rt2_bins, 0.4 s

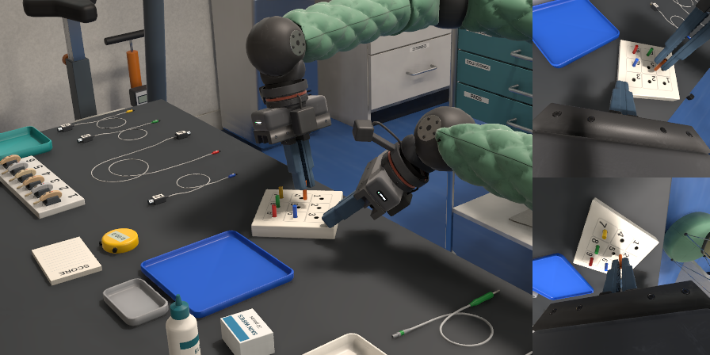R 636 -663 861, 2 26 -97, -99 12 1, 5. L 656 -580 835, 42 -65 -64, -84 -55 0, 0. Camera 1460 252 1437, -58 -70 -42, -75 65 -6

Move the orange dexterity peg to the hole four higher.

0 137 127 124 128 128 128 255 128 128 128 128 128 128 255
